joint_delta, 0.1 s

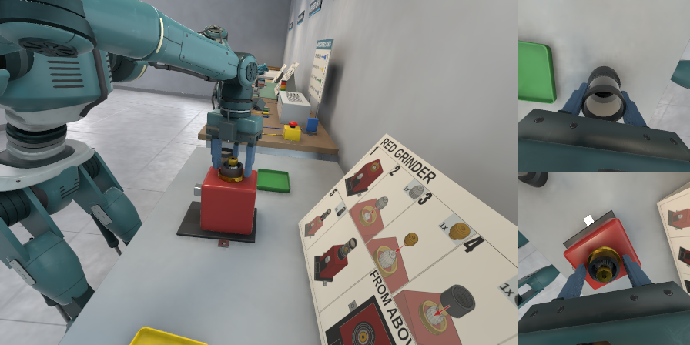R joints 105 15 -108 84 -74 77 165, 488 -30 154, 1 0 -100, 99 -16 1, 66. L joints 107 45 -126 115 -89 64 160, 402 198 64, 1 0 -100, -100 -6 -1, 57. Torso joints 375. Base. Camera 624 -562 408, -12 89 -43, 98 19 11

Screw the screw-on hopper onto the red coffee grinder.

R509501506500507510499500 L510504505505509509498490 B500500500
